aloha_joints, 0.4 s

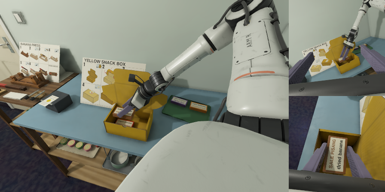R joints -23 118 -16 117 -126 4 48, 477 -389 124, 61 23 -76, 35 -94 0, 55. L joints 37 41 -12 110 122 -69 128, 433 87 408, 5 -100 -7, -99 -4 -15, 128. Torso joints 389. Base. Head -55 38. Camera 120 -70 572, 46 -65 -61, -82 -58 0
[0.648, 0.718, -0.205, 1.914, 2.134, -1.210, 2.242, 1.00, -0.398, 2.053, -0.275, 2.042, -2.192, 0.070, 0.842, 0.43, 0.389, 0.000, 0.000, 0.000, -0.955, 0.655]

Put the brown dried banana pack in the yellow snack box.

[0.649, 0.719, -0.204, 1.915, 2.135, -1.210, 2.243, 1.00, -0.783, 1.850, 0.081, 1.942, -2.364, 0.165, 0.845, 0.35, 0.389, 0.000, 0.000, 0.000, -0.955, 0.655]
